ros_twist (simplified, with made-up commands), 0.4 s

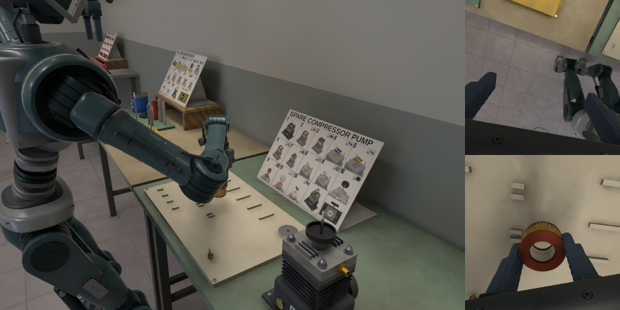R 435 -185 82, -1 0 -100, 97 25 -1, 48. L 283 395 512, 0 0 -100, 0 -100 0, 110. Base. Camera -95 -960 605, 55 73 -40, 80 -60 0

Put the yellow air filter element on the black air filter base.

right_twist: {linear: {x: -0.033, y: -0.200, z: 0.106}, angular: {x: 0.00, y: 0.00, z: 0.00}}
right_gripper: {position: 0.045}
left_twist: {linear: {x: 0.000, y: 0.000, z: 0.000}, angular: {x: 0.00, y: 0.00, z: 0.00}}
left_gripper: {position: 0.110}
cmd_vel: {linear: {x: 0.000, y: 0.000}, angular: {z: 0.000}}
